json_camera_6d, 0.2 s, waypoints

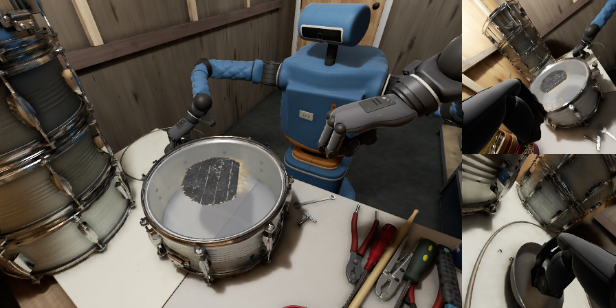R -211 -13 896, -13 75 64, -83 28 -49, 0, tips 15 38 107, 24 47 108, 6 45 63, -14 42 56. L 195 3 415, -10 77 63, 99 12 1, 0, tips 24 -44 81, 23 -47 124, 6 -44 75, -13 -40 67. Camera 552, -7 -78 -62
{"right": {"position": [-0.211, -0.013, 0.896], "rotation": [0.547, 0.596, -0.588, -0.827, 0.275, -0.490], "gripper": 0.000, "thumb": [0.015, 0.038, 0.107], "index": [0.024, 0.047, 0.108], "middle": [0.006, 0.045, 0.063], "ring": [-0.014, 0.042, 0.056]}, "left": {"position": [0.195, 0.003, 0.415], "rotation": [0.073, -0.627, 0.775, 0.992, 0.123, 0.006], "gripper": 0.000, "thumb": [0.024, -0.044, 0.081], "index": [0.023, -0.047, 0.124], "middle": [0.006, -0.044, 0.075], "ring": [-0.013, -0.040, 0.067]}}

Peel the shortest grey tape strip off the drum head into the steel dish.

{"right": {"position": [-0.209, -0.007, 0.896], "rotation": [0.553, 0.587, -0.591, -0.824, 0.279, -0.493], "gripper": 0.000, "thumb": [0.020, 0.051, 0.099], "index": [0.023, 0.035, 0.097], "middle": [0.006, 0.045, 0.065], "ring": [-0.013, 0.043, 0.057]}, "left": {"position": [0.195, 0.002, 0.415], "rotation": [0.077, -0.627, 0.775, 0.992, 0.125, 0.003], "gripper": 0.000, "thumb": [0.025, -0.044, 0.081], "index": [0.023, -0.046, 0.124], "middle": [0.006, -0.044, 0.075], "ring": [-0.013, -0.040, 0.067]}}
